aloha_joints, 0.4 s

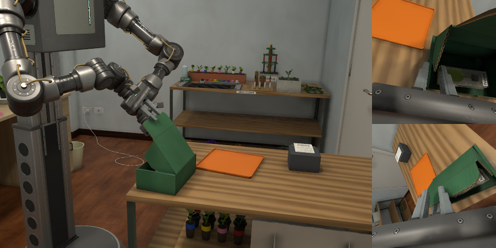R joints 35 25 -59 113 -41 -59 133, 508 -27 1017, 57 44 -69, -12 -79 -60, 20. L joints 56 15 -120 95 -10 -80 133, 493 94 872, 74 6 -68, 8 -100 1, 22. Torso joints 927. Base. Camera 1175 -1114 1350, -43 86 -28, 89 45 2
[0.981, 0.265, -2.093, 1.653, -0.183, -1.396, 2.313, 0.20, 0.610, 0.433, -1.024, 1.975, -0.717, -1.023, 2.314, 0.18, 0.927, 0.000, 0.000, 0.000]

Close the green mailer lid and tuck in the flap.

[1.205, 0.278, -2.468, 1.854, 0.128, -1.300, 2.406, 0.20, 0.580, 0.448, -1.041, 1.986, -0.649, -1.026, 2.259, 0.18, 0.927, 0.000, 0.000, 0.000]
